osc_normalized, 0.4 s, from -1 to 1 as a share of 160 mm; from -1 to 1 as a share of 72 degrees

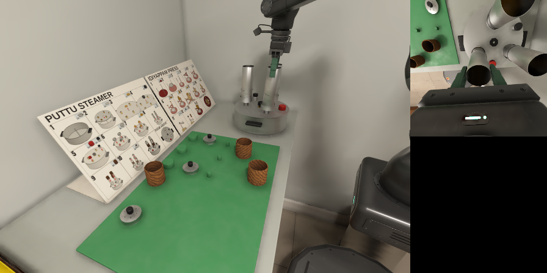R 534 -226 268, 5 1 -100, 22 -97 0, 52. Base. Camera 254 604 468, 53 -68 -50, -80 -59 -4

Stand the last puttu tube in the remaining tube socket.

[0.048, 0.014, -0.071, -0.009, 0.035, 0.001, 0.24, 0.000, 0.000, 0.000]
